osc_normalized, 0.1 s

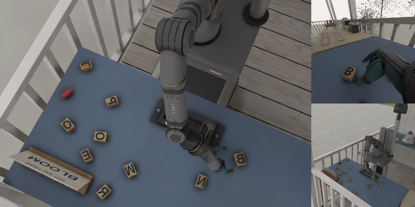R 429 263 54, -45 60 -67, 80 60 0, 36, tips 13 6 104, 13 72 105, 5 37 63. Base. Camera 719 148 1301, -28 -14 -95, -42 91 -1

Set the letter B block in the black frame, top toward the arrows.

[-0.016, 0.021, -0.020, 0.000, 0.000, 0.000, 0.10, 0.000, 0.000, 0.000, 0.000, 0.000, 0.000, 0.000, 0.000, 0.000, 0.000, 0.000, 0.000]
